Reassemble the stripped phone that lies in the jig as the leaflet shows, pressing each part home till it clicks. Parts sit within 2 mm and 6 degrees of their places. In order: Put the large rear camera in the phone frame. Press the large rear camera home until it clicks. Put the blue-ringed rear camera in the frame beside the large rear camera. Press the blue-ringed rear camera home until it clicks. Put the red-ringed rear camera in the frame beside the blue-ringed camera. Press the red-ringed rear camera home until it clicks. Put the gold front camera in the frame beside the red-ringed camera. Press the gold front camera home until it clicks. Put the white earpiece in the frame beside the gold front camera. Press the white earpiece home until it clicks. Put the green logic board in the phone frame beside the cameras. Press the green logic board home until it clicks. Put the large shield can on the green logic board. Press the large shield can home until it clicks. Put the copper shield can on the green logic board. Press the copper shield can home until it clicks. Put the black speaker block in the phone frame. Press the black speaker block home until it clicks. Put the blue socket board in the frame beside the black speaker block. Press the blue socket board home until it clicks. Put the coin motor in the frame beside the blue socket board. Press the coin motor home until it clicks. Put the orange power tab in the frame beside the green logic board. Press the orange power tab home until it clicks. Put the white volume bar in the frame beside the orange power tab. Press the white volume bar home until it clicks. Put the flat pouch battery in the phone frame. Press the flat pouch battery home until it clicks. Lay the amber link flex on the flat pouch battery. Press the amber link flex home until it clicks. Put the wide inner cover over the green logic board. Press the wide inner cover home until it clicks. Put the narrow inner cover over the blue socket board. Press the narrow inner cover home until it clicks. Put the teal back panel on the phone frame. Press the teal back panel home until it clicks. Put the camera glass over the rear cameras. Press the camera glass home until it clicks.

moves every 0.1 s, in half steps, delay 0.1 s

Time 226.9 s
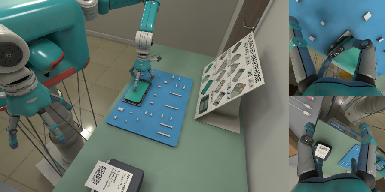C545 R441593312500600500560500580126t500427623i572500623m500572623r428500623e391550263 L505640418503600495593496464042t500529611i595500609m500473610r406500610e508555486

L520484491494500477500t500499500i501500499m500498501r498500498
L524490490493500471500
L525492492490500469500t500501500
L523494492491500471500
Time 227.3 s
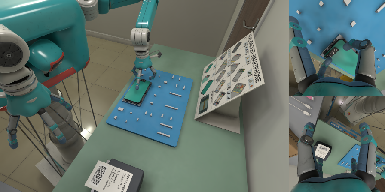C545 R441593312500600500560500580126t500427623i572500623m500572623r428500623e391550263 L510637416522597490590475465043t500528611i596500609m500472611r404500609e508555487

L521496493492498475500
L516498492493498479500
L511500495494500485500
L506502499
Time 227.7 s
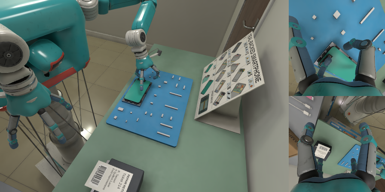C545 R441593312500600500560500580126t500427623i572500623m500572623r428500623e391550263 L514637414536592485586461467044t500529611i596500608m500471611r404500608e508558487

L500506502
L498508500
L500508500
L500508500
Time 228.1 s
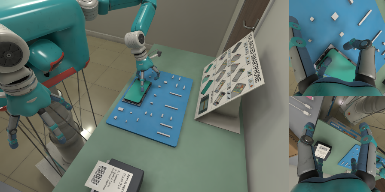C545 R441593312500600500560500580126t500427623i572500623m500572623r428500623e391550263 L515639414537591485585460467043t500529611i596500608m500472611r404500608e508559487

L500510500
L502512501
L502512500
Lm500497502
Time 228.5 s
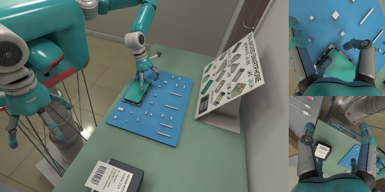C545 R441593313500600500560500580126t500427623i572500623m500572623r428500623e391550263 L514639414537592485585460466041t500529611i596500608m500474609r404500608e509559487

Lm500496503
L504510499499498496500
Lm500495504
Lm500494504
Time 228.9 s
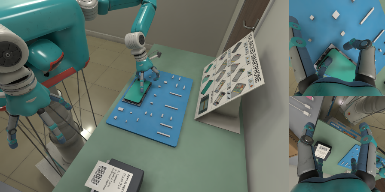C545 R441593313500600500560500580126t500427623i572500623m500572623r428500623e391550263 L514640414537592485586461466041t500529611i596500608m500474610r404500608e509559486

L504506499m500494504
L502490500500500498500m500494504
L500470502500500500500m500494504e495478503
L499448502504498509500m500497501e493460504
L493430504509498520500m500501498
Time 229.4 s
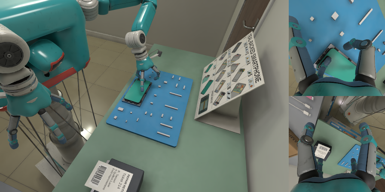C545 R442593312500600500560500580126t500427623i572500623m500572623r428500623e391550263 L515636414535593486586462466047t500529611i596500608m500468614r404500608e508555487

L491420504511500528500m500502497
L493416504512500532500m500502498
L492422502512500530500
L490430502509500529500
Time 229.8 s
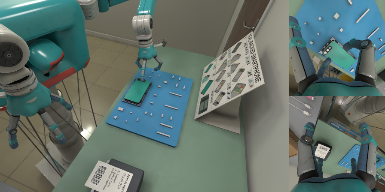C545 R441593312500600500560500580126t500427623i572500623m500572623r428500623e391550263 L513617415512599496592487464045t500529611i596500608m500470611r404500608e505546488

L492446502508500523500
L494462501506500515500
L496478501
L497492503500500502500
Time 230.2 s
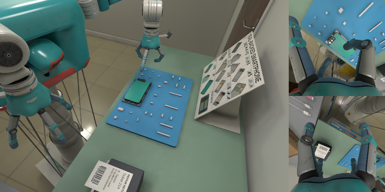C545 R441593312500600500560500580126t500427623i572500623m500572623r428500623e391550263 L511609415501600500593499464045t500529611i596500608m500470611r404500608e505544487

hold
hold
L500498500
hold
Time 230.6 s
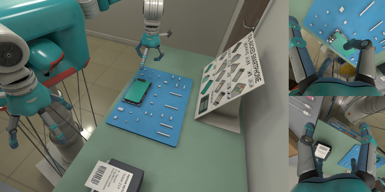C545 R441593312500600500560500580126t500427623i572500623m500572623r428500623e391550263 L511609415500600500593500464045t500529611i596500608m500470611r404500608e505544488

hold
hold
hold
hold
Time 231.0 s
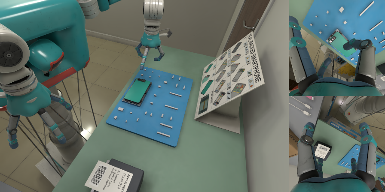C545 R441593312500600500560500580126t500427623i572500623m500572623r428500623e391550263 L511609415500600500593499464045t500529611i596500608m500470611r404500608e505544487

hold
hold
hold
hold
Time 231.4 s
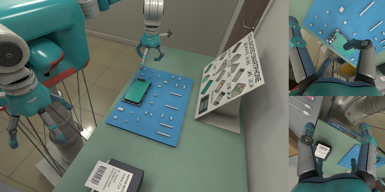C545 R441593312500600500560500580126t500427623i572500623m500572623r428500623e391550263 L511609415500600500593499464045t500529611i596500608m500470611r404500608e505544487

done
